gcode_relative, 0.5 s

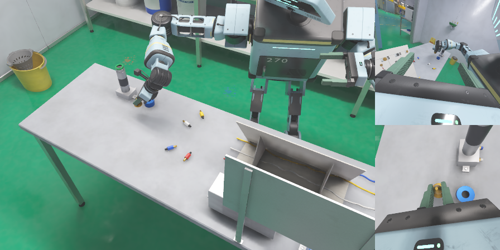R 358 -666 86, -5 -64 -76, -100 7 0, 19. L 431 70 381, -1 -100 -7, -99 0 14, 110. Camera 1354 -199 1073, -66 -16 -74, -17 98 -6

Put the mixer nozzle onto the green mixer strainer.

T1 G91 G1 X-66.3 Y-28.1 Z86.7 A0.3 B0.0 C-2.1 S15.5
T2 G91 G1 X0.0 Y0.1 Z0.0
